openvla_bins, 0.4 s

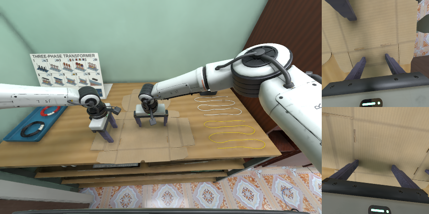R -47 97 610, -1 56 83, -100 3 -3, 128. L -256 140 572, 0 68 73, 4 73 -68, 75. Base. Head 0 47. Camera 529, 0 -68 -73

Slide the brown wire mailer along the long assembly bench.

128 130 127 128 128 128 255 128 130 126 128 128 128 151 128 128 128 128 128
